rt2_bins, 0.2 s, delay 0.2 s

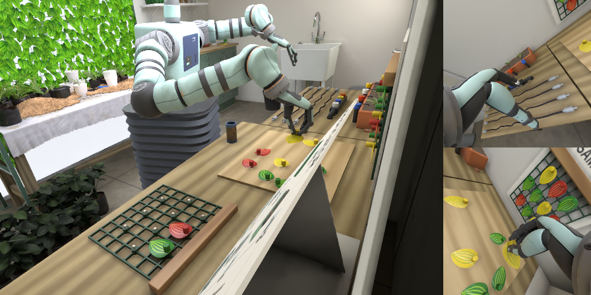R 526 -454 132, 1 0 -100, 100 4 1, 4, tips 13 31 104, 21 49 105, 6 46 105. L 468 -3 224, 0 0 -100, -100 0 0, 81, tips 13 10 103, 18 -89 104, 3 -90 105. Camera 500 -1109 412, -24 86 -45, 97 23 -7

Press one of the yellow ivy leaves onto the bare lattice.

0 110 107 129 128 127 99 255 128 128 128 128 128 128 128 128 128 128 128 128 128 128 128 0 128 128 128 128 128 128 128 128 128
